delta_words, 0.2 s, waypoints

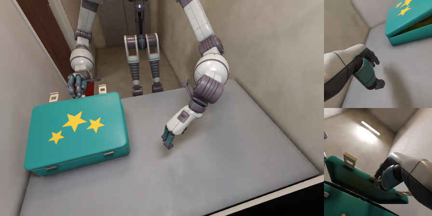R -406 526 521, 27 21 -94, 5 -98 -20, 3, tips 21 45 153, 30 68 154, 6 69 154. L 67 574 325, 1 100 1, 74 -1 67, 63, tips 21 -16 153, 30 -99 155, 5 -99 154. Base. Camera 690, 1 76 65, 100 -2 0

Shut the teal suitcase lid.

R left 1 down 18 away 4 tipaway 0 close 3t502514496i500493497m500497498 L right 0 cw 1 close 1t500500500i499499499m500500500 B500500500
